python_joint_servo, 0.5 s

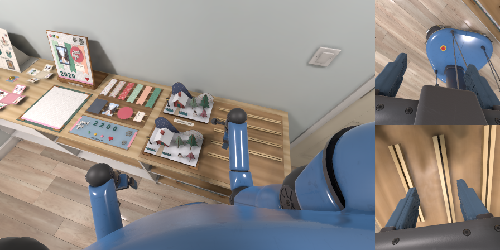R joints 14 1 110 0 -112 106, 424 -299 88, 0 1 -100, 87 -49 -1, 60. L joints 5 -20 132 0 -112 -4, 299 232 98, 0 -1 -100, 0 -100 1, 94. Torso joints 728. Base. Camera 98 -15 841, 53 -12 -84, -22 -98 0
right.servo_j([0.242, 0.025, 1.917, 0.005, -1.947, 1.847])
right.gripper.move(0.060)
left.servo_j([0.079, -0.349, 2.298, 0.006, -1.951, -0.077])
left.gripper.move(0.094)
torso.move(0.728)
base.move(0.000, 0.000, 0.000)

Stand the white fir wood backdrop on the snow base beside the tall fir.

finish()
